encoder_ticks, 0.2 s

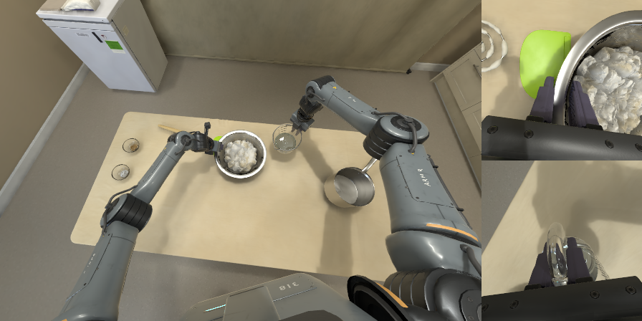R joints 72 37 -92 50 -72 -5 -16, 581 -402 882, 0 -5 -100, -88 -48 2, 18. L joints 50 11 -62 54 -49 -28 -106, 613 12 835, 29 -34 -89, -50 -85 16, 24. Torso joints 505. Base. Camera 214 -13 1612, 35 -9 -93, -24 -97 0
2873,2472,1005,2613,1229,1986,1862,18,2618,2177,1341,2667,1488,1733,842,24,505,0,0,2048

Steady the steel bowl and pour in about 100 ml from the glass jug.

2888,2416,1004,2525,1221,1981,1898,0,2620,2174,1341,2663,1491,1727,846,0,505,0,0,2048
